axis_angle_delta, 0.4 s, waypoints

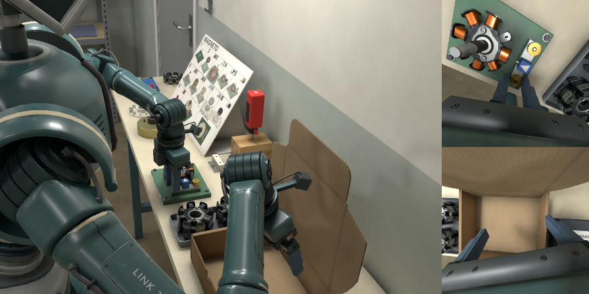R 417 -178 149, 36 10 -93, 26 -97 0, 110. L 323 229 46, 0 0 -100, 24 -97 0, 25. Base. Camera 95 -741 720, 30 82 -49, 94 -33 3

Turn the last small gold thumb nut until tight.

right position: 0.0 0.0 0.0; rotation: -0.12 -0.21 0.97 0.5
left position: 0.0 -0.2 0.0; rotation: 0.00 0.00 1.00 18.5; gripper: 1.4
base: 0.0 0.0 0.0
